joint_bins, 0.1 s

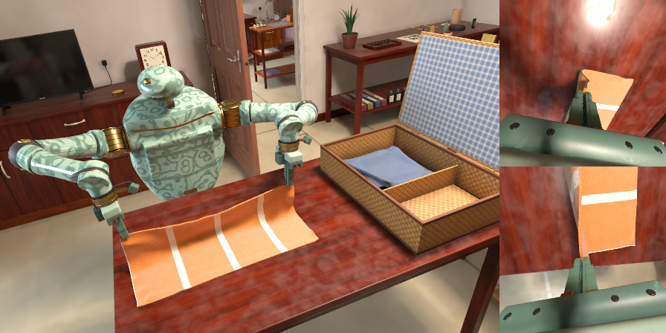R joints 141 54 -119 107 136 -90 156, 534 -260 920, 8 11 -99, 99 14 9, 3. L joints 105 61 -73 107 135 -122 -1, 529 302 918, 8 -8 -99, 100 2 8, 3. Torso joints 171. Base. Camera 1452 -129 1596, -82 26 -51, 36 93 -10

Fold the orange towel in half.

125 124 129 118 131 127 123 2 129 123 127 118 129 125 125 10 128 128 128 128
